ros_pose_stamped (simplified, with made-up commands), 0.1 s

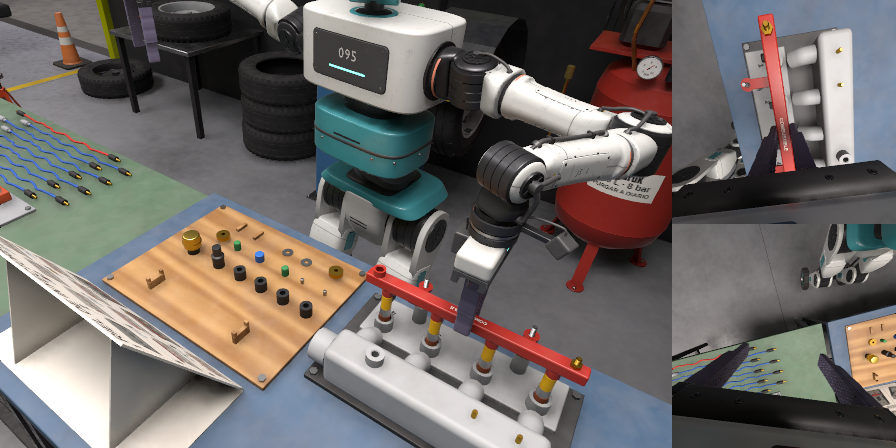R 349 -460 308, 0 0 -100, 26 97 0, 128. L 392 471 117, 0 0 -100, 99 14 0, 22. Base. Camera 897 636 651, -61 -53 -60, -67 74 4
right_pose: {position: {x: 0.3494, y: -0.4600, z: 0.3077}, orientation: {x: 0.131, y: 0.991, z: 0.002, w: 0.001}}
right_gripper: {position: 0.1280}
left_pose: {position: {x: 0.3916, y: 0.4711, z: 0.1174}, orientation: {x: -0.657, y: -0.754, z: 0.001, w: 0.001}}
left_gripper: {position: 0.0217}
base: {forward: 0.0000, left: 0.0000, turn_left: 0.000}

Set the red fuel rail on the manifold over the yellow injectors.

right_pose: {position: {x: 0.3495, y: -0.4599, z: 0.3076}, orientation: {x: 0.131, y: 0.991, z: 0.002, w: 0.001}}
left_pose: {position: {x: 0.3916, y: 0.4711, z: 0.1164}, orientation: {x: -0.657, y: -0.754, z: 0.001, w: 0.000}}
left_gripper: {position: 0.0327}
